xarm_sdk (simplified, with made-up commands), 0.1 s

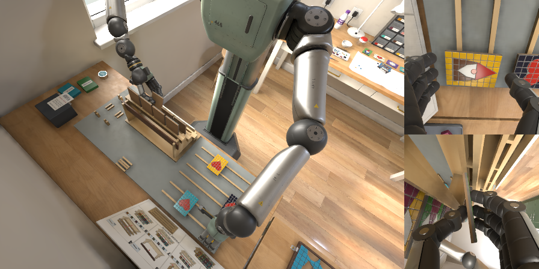R 400 -161 1036, 16 77 -62, -96 -3 -28, 1, tips 0 -12 144, 23 6 146, 0 6 146, -23 6 146. L 637 368 917, 1 0 -100, -100 7 -1, 95, tips 0 58 145, 23 -55 147, 0 -55 147, -23 -55 147. Base. Camera 776 296 1742, -45 -23 -86, -60 79 11
right.set_servo_cartesian([399.6, -160.9, 1036.3, -155.2, 47.1, -69.6])
right.set_gripper_position(6)
right.move_thumb(0.0, -12.4, 143.8)
right.move_index(23.0, 5.9, 145.7)
right.move_middle(0.0, 6.1, 145.8)
right.move_ring(-23.0, 6.3, 146.1)
left.set_servo_cartesian([637.4, 368.1, 917.4, -179.6, -0.2, -93.9])
left.set_gripper_position(642)
left.move_thumb(0.0, 57.6, 144.8)
left.move_index(23.0, -55.3, 146.6)
left.move_middle(0.0, -55.3, 146.5)
left.move_ring(-23.0, -55.3, 146.7)
base.move(0.0, 0.0, 0.0)

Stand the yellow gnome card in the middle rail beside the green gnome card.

right.set_servo_cartesian([398.7, -160.4, 1034.6, -154.6, 47.4, -69.1])
right.set_gripper_position(0)
right.move_thumb(0.0, 11.7, 130.2)
right.move_index(23.0, -8.0, 138.8)
right.move_middle(0.0, -7.8, 139.1)
right.move_ring(-23.0, -7.9, 139.4)
left.set_servo_cartesian([636.9, 368.7, 913.5, -179.6, -0.2, -93.9])
left.set_gripper_position(644)
left.move_thumb(0.0, 58.1, 144.8)
left.move_index(23.0, -55.6, 146.4)
left.move_middle(0.0, -55.6, 146.4)
left.move_ring(-23.0, -55.6, 146.5)
base.move(0.1, 0.0, 0.0)
